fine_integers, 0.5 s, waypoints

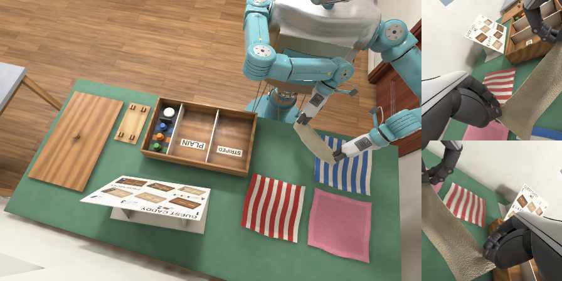R 385 58 214, 2 -1 -100, 90 -43 3, 0, tips 16 45 122, 21 57 125, 5 56 124. L 494 206 214, 1 -2 -100, -70 72 -2, 0, tips 18 -45 122, 21 -59 125, 5 -53 123. Base. Camera 894 -136 1063, -34 -15 -93, -31 95 -4
38501,5796,21434,26407,16591,209,0,1586,4469,12204,2103,5718,12467,458,5569,12380,49379,20599,21375,-11803,29095,-409,0,1825,-4484,12247,2104,-5934,12548,465,-5317,12283,0,0,0

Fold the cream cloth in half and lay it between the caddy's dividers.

37816,7256,22234,27065,15488,183,43,1879,6618,11091,2017,4109,11735,496,4959,12056,49765,21355,22175,-10724,29509,-424,0,1848,-6589,11138,1984,-3958,11713,495,-4892,12073,-6,2,3
